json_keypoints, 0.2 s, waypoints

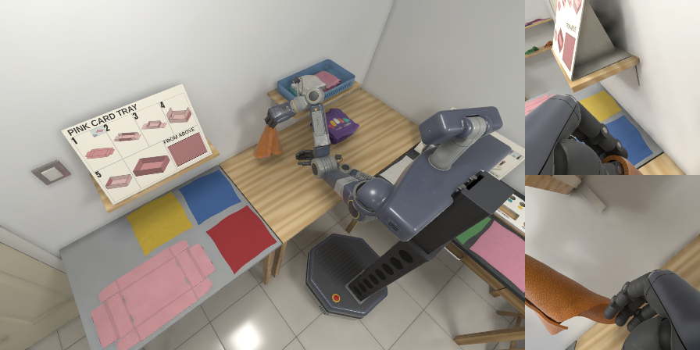R 531 86 145, 44 89 -10, 90 -44 3, 36, tips 15 21 124, 21 72 125, 4 72 125, -13 72 122, -28 75 109. L 652 205 389, 44 13 -89, -14 -97 -21, 0, tips 13 -38 125, 21 -50 126, 4 -50 126, -13 -47 122, -27 -49 110. Base. Camera -64 766 1225, 47 -35 -81, -57 -82 2
{"right": {"points": [478.2, -20.5, 157.4, 506.3, 98.7, 144.6, 556.2, 74.2, 146.4], "thumb": [15.0, 21.5, 124.3], "index": [20.9, 71.9, 125.5], "middle": [4.0, 72.4, 125.1], "ring": [-12.7, 72.3, 121.9], "little": [-27.8, 74.8, 108.8]}, "left": {"points": [599.0, 189.4, 495.5, 650.9, 195.1, 387.0, 653.7, 214.4, 391.2], "thumb": [13.3, -37.7, 125.0], "index": [21.3, -50.4, 125.7], "middle": [4.0, -50.2, 125.7], "ring": [-12.9, -47.2, 121.8], "little": [-27.2, -49.4, 109.6]}, "base": [0.0, 0.0, 0.000]}

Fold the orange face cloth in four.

{"right": {"points": [478.2, -20.6, 157.5, 506.3, 98.6, 144.7, 556.1, 74.1, 146.4], "thumb": [14.8, 20.8, 124.2], "index": [20.9, 71.7, 125.5], "middle": [4.0, 72.6, 125.8], "little": [-28.2, 74.4, 109.0]}, "left": {"points": [598.9, 189.4, 495.6, 650.8, 195.1, 387.1, 653.6, 214.4, 391.3], "thumb": [16.7, -58.5, 117.3], "index": [19.8, -38.4, 120.9], "middle": [4.4, -44.7, 123.0], "ring": [-12.9, -47.1, 121.8], "little": [-27.1, -49.4, 109.6]}, "base": [-0.1, 0.3, 0.000]}
